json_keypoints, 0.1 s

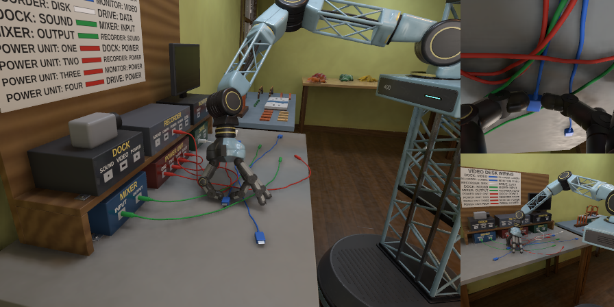R 756 165 7, -1 41 -91, -97 20 10, 14, tips 0 -22 157, 30 116 165, 0 15 160, -30 98 175. Camera 847 884 421, -12 -93 -35, -99 12 2
{"arm": {"points": [757.3, 115.9, 116.4, 772.8, 161.4, 5.2, 739.8, 168.3, 8.6], "thumb": [0.0, -22.4, 156.9], "index": [30.3, 115.8, 164.6], "middle": [0.0, 14.8, 159.9], "ring": [-30.3, 98.4, 175.0]}}

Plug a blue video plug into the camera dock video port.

{"arm": {"points": [756.7, 116.6, 122.1, 766.0, 163.8, 11.7, 746.1, 168.0, 13.7], "thumb": [0.0, -1.4, 145.9], "index": [30.3, 107.8, 170.6], "middle": [0.0, -15.2, 139.4], "ring": [-30.3, 96.4, 176.0]}}
